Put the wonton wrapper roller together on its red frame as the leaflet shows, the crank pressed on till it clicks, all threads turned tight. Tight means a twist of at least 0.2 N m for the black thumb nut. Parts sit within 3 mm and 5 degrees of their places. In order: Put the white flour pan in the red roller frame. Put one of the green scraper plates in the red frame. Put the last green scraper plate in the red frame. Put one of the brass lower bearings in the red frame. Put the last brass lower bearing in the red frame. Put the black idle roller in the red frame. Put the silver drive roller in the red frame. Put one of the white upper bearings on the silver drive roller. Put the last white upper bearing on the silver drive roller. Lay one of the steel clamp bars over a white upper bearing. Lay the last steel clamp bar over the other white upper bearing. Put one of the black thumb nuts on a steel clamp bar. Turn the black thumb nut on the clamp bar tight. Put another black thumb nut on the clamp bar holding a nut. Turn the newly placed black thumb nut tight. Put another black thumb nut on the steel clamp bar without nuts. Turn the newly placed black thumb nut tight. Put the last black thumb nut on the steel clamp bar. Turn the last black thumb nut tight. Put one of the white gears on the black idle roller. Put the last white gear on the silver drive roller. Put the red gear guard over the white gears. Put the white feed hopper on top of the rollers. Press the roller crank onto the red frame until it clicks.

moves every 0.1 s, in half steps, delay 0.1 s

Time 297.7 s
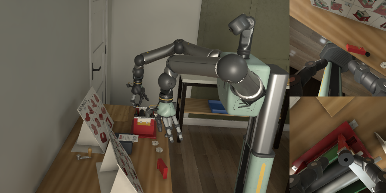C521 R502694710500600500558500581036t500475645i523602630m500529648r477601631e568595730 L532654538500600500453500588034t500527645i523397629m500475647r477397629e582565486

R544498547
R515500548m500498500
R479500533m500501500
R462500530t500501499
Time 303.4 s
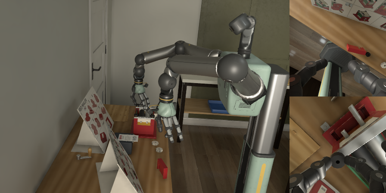C521 R501694715501600499576499435018t500482644i523577645m500517646r477578645e568598731 L532654538500600500453500588034t500527645i523397629m500475647r477397629e581565486

hold
R502498499499496502500t500526487m500460477
R502498501499492502500t500508497m500487495
R502498501500490500500t500499500m500500501
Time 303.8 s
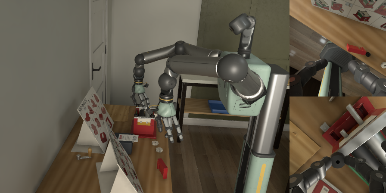C521 R501694715500600499578499438018t500481644i523577645m500517646r477578645e569598731 L532654538500600500453500588034t500527645i523397629m500475647r477397629e581565486

R502500499502490501500m500500499
R502500499502494501500t500499500m500499500
R502498501m500500499
R502486501t500497500i500503499m500503500r500503499
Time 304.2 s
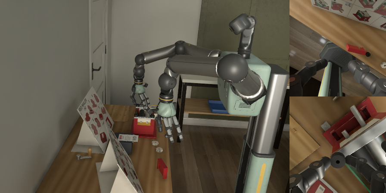C521 R501694715500600500582500443023t500479644i523577645m500520647r477578645e568598731 L532654538500600500453500588034t500527645i523397629m500475647r477397629e581565486

R502474499t500493500i500510495m500506499r500511494
R502464499i500514493r500514492e502474499
R504464499t500496500i500517490m500503500r500514492e501470496
R502476499r500513491e499482496
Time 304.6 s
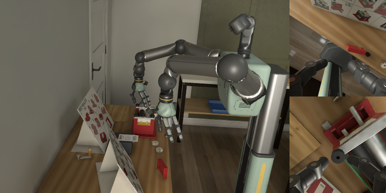C521 R501688715500600500582500442033t500474644i523588640m500525646r477589639e569593731 L532654538500600500453500588034t500527645i523397629m500475647r477397629e581565486

R502492499i500510492r500510492e495494494
Ri500507494r500507494
hold
Ri500503498
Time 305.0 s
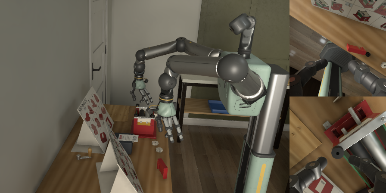C521 R501687715500600500582500442034t500473644i523600631m500525646r477601631e569592731 L532654538500600500453500588034t500527645i523397629m500475647r477397629e581565486

hold
R507498483500496500500t500499500m500501500r500501499
R516498453500490500500
R524498426500486500500
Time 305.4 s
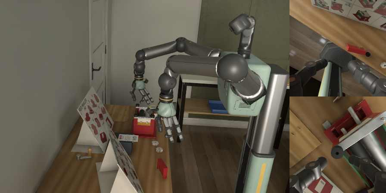C521 R502687710500600500584500445035t500473644i523603629m500526646r477602630e569592731 L532654538500600500453500588034t500527645i523397629m500475647r477397629e581565486

R529500404500482500500
R532500395500480500500
R532500393498478499500e476492474
R533500397498478499500e473476465
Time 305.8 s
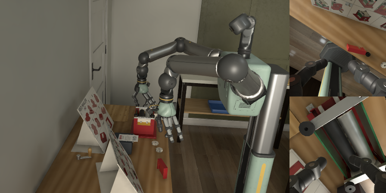C521 R507687691500600500590500456036t500472644i523602629m500526646r477602629e566591727 L532654538500600500453500588034t500527645i523397629m500475647r477397629e581565486

R533500397500480500500e467480457
R533498397500480500500e467488457
R531500397498480499500e464496452
R531500399498480499500e464500447
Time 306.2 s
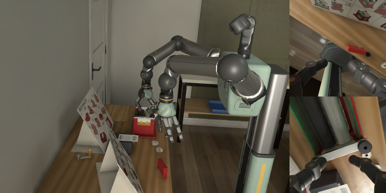C521 R514687668500600500596500471036t500472644i523602629m500526646r477602629e559588718 L532654538500600500453500588034t500527645i523397629m500475647r477397629e581565486

R533500397500478500500e463500443
R533500397500478500500e463502437
R533500397498480499500e465504431
R531500397498480499500e467498423
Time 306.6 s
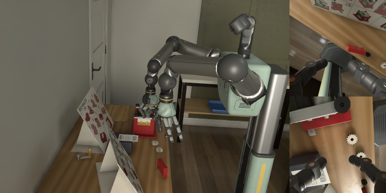C521 R521688645500600500599500487036t500472644i523602629m500526646r477602629e551588704 L532654538500600500453500588034t500527645i523397629m500475647r477397629e581565486

R531500399500480500500e469500422
R531500397499480502500e472504412
R533502399500480500500
R532510401498478499500
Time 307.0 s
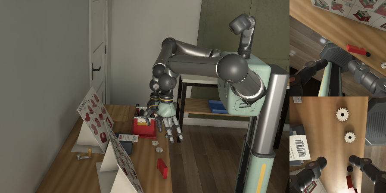C521 R528688619500600500600500505036t500472644i523602629m500526646r477602629e545588685 L532654537500600500453500588034t500527645i523397629m500475647r477397629e581565486

R531524405498478499500
R526544414499480502500
R524566428499480502500
R520582439500480500500
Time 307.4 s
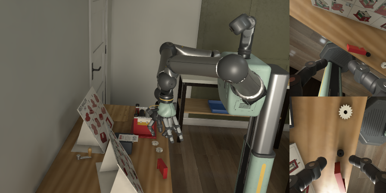C521 R533696601500600500598500519036t500472644i523602629m500526646r477602629e542595666 L532654537500600500453500588034t500527645i523397629m500475647r477397629e581565486

R518586449498480499500
R513582464498482501500
R508570481499488502500
R504546495499494502500
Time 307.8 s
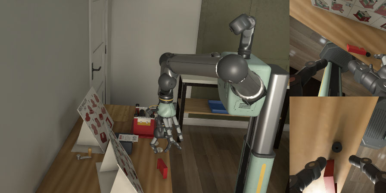C521 R536714591500600500595500532036t500472644i523602629m500526646r477602629e543607654 L532654537500600500453500588034t500527645i523397629m500475647r477397629e581565486

R504518501
hold
hold
hold
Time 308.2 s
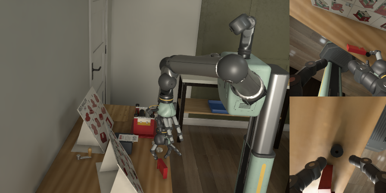C521 R536719591500600500594500534036t500472644i523602629m500526646r477602629e543609654 L532654538500600500453500588034t500527645i523397629m500475647r477397629e581565486

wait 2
R501498504
R500498506
hold
R501498502
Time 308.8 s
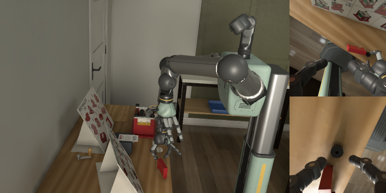C521 R536719591500600500594500534036t500472644i523602629m500526646r477602629e543608654 L532654537500600500453500588034t500527645i523397629m500475647r477397629e581565486

hold
hold
R501504502
R501508502
R501510502
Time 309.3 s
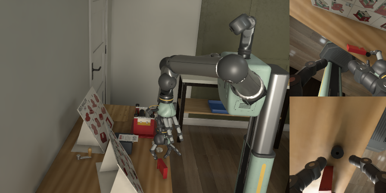C521 R536720591500600500594500534036t500472644i523602629m500526646r477602629e543609654 L532654537500600500453500588034t500527645i523397629m500475647r477397629e581565486

R501510504
R503510503
R503510503
R501510502
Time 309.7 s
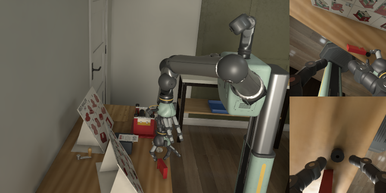C521 R536722592500600500594500534036t500472644i523602629m500526646r477602629e543611654 L532654537500600500453500588034t500527645i523397629m500475647r477397629e581565486

R501508502
R502508501
R502510501
R501510502
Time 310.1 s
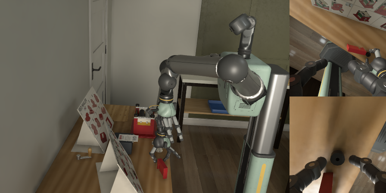C521 R536725591500600500594500534036t500472644i523602629m500526646r477602629e543613654 L532654537500600500453500588034t500527645i523397629m500475647r477397629e581565486

R503508503
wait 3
Rt500502500m500498500
Rt500505500m500494500
Rt500509500m500491500
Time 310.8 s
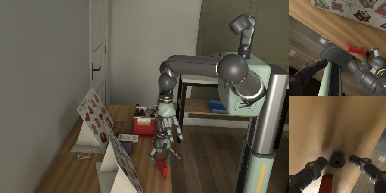C521 R536726592500600500594500534035t500473644i523602629m500525646r477602629e543613653 L532654537500600500453500588034t500527645i523397629m500475647r477397629e581565486

hold
Rt500507498i500499501m500489496r500498502
Rt500519492i500497503m500470485r500495504
Rt500531483i500494505m500454469r500494505
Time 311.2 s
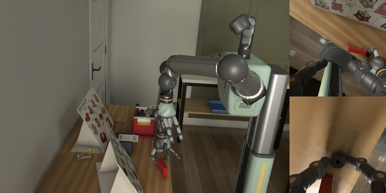C521 R536726592500600500594500534021t500479644i523602630m500518646r477602630e543613653 L532654537500600500453500588034t500527645i523397629m500475647r477397629e581565486

Rt500534480i500492506m500452465r500494505
Rt500535479i500494505r500494505
Rt500534480i500494505r500493505
Ri500493504m500452465r500493505
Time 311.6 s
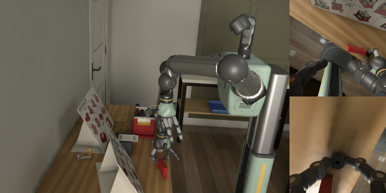C521 R536726592500600500594500534018t500481643i523595636m500517645r477594636e543613653 L532654537500600500453500588034t500527645i523397629m500475647r477397629e581565486

Rt500533481i500495504r500493504
Ri500496503r500493504
R501488502i500494503r500494504
R501458504500498500500i500498501r500494503
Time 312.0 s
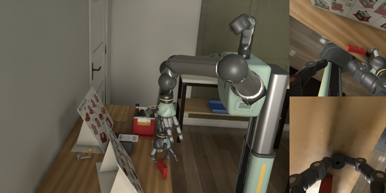C521 R536725592500600500594500534018t500481643i523587641m500517645r477585642e543613654 L532654537500600500453500588034t500527645i523397629m500475647r477397629e581565486

R500430513500492500500
R501414525500484500500i500497501r500498501
R500408540500478500500i500496502r500497501
R497408551500476500500
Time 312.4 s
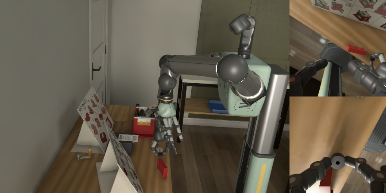C521 R536710595500600500591501542018t500481643i523584642m500517645r477581644e542600661 L532654537500600500453500588034t500527645i523397629m500475647r477397629e581565486

R496414561501474498500i500496502
R498422570501474498500
R497436580500476500500
R496456591500476500500
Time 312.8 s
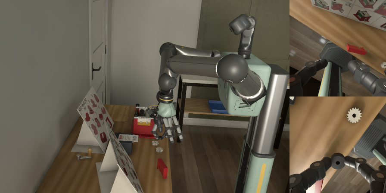C521 R534692609500600500581500558018t500481643i523580644m500517645r477578645e544587678 L532654538500600500453500588034t500527645i523397629m500475647r477397629e581565486

R495472599501474498500i500498501e522468586
R496484603501474498500e526474585
R494488603500476500500
R493490605500476500500
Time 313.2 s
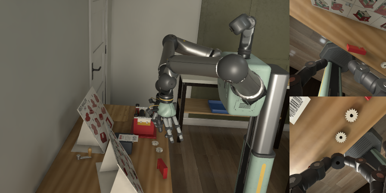C521 R533687631500600500568500573018t500481643i523578645m500517645r477578645e550581698 L532654538500600500453500588034t500527645i523397629m500475647r477397629e581565486

R496492603500476500500
R496490603500476500500
R494490603500474500500e549490573
R494490603500474500500e551490568
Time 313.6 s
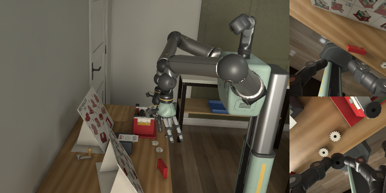C521 R531685656500600499551501586018t500481643i523578645m500517645r477578645e560579716 L532654538500600500453500588034t500527645i523397629m500475647r477397629e581565486

R494490603500476500500e552496564
R493490605502476501500e553500560
R494492603502474501500e554510558
R494490603500474500500e555524559
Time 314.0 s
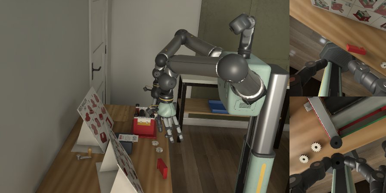C521 R530683676500600499536501593018t500481643i523578645m500517645r477578645e573579731 L532654538500600500453500588034t500527645i523397629m500475647r477397629e581565486

R495490601500476500500
R495490601502476501500
R495492601502474501500
R495498599502474501500
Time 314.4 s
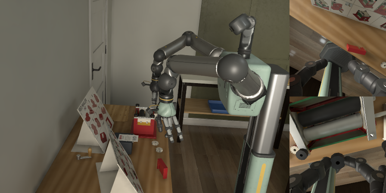C521 R528681702500600499516501599018t500481643i523578645m500517645r477578645e585583741 L532654538500600500453500588034t500527645i523397629m500475647r477397629e581565486

R497510580502478501500
R498528548500486500500
R500534521500492500500
R501518504
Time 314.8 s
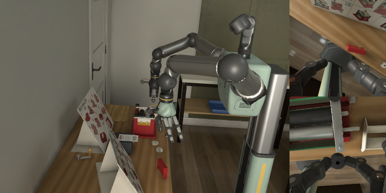C521 R527686714501600499504501600018t500481643i523578645m500517645r477578645e589587744 L532654538500600500453500588034t500527645i523397629m500475647r477397629e581565486

hold
hold
hold
hold
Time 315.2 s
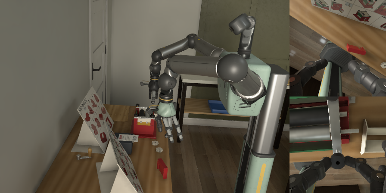C521 R527687714500600499504501600018t500481643i523578645m500517645r477578645e589587744 L532654538500600500453500588034t500527645i523397629m500475647r477397629e581565486

hold
R501500498
R501500496
hold
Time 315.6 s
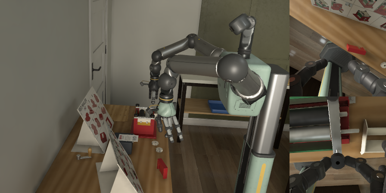C521 R527687714500600499504501600018t500481643i523578645m500517645r477578645e589587744 L532654538500600500453500588034t500527645i523397629m500475647r477397629e581565486

hold
hold
R502510501502498501500
R502520501e492518500
R502522501e492520500
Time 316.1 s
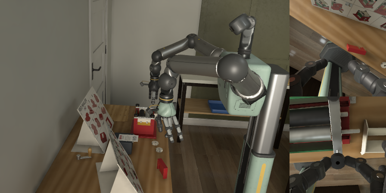C521 R527689714500600500503500600018t500481643i523578645m500517645r477578645e588589744 L532654538500600500453500588034t500527645i523397629m500475647r477397629e581565486

R502518501e496516501
R502514499
R504510499
hold
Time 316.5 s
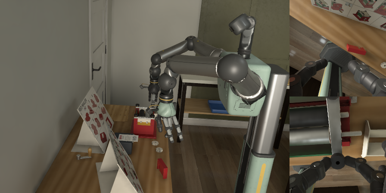C521 R527693714500600500503500600018t500481643i523578645m500517645r477578645e587591744 L532654538500600500453500588034t500527645i523397629m500475647r477397629e581565486

hold
hold
hold
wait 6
R500498500499520502500
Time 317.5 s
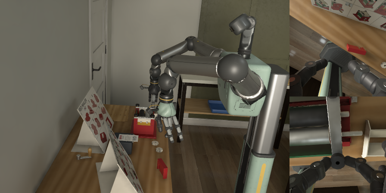C521 R527693714500600500503500600018t500481643i523578645m500517645r477578645e587591744 L532654538500600500453500588034t500527645i523397629m500475647r477397629e581565486

R500498500499540502500
R500498500500550500500
R500498500500554500500
R500498500500556500500
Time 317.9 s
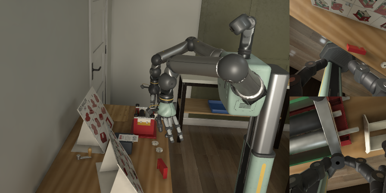C521 R527693714500600500532500595018t500481643i523578645m500517645r477578645e588593744 L532654538500600500453500588034t500527645i523397629m500475647r477397629e581565486

R500498500499552502500
R500498500499532502500
hold
hold
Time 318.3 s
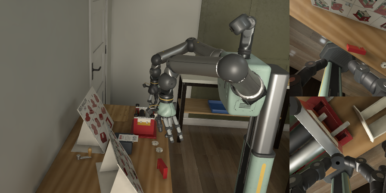C521 R527693714500600500558500581018t500481643i523578645m500517645r477578645e588594745 L532654538500600500453500588034t500527645i523397629m500475647r477397629e581565486

R502498499t500526487m500461477
R507498498t500509497m500485495
R512496493t500499500m500499500
R522498490m500500499
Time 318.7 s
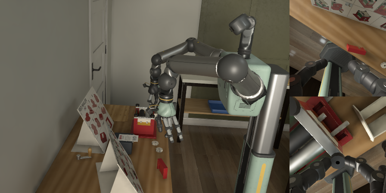C521 R527693714499600501558500581020t500480644i523578645m500518646r477578645e589594745 L531654538500600500453500588034t500527645i523397629m500475647r477397629e581565486

R535500500m500500499
R539498516t500500499m500501500
R512498522t500499500
R480500525t500502499e482492490
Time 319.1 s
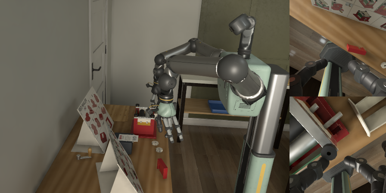C521 R533693715500600500558500582027t500474644i523578645m500519645r477578645e594595748 L532654537500600500453500588034t500527645i523397629m500475647r477397629e581565486

R463500533m500501500
R457502537t500508498
R458504502t500513497
R460500459t500512497
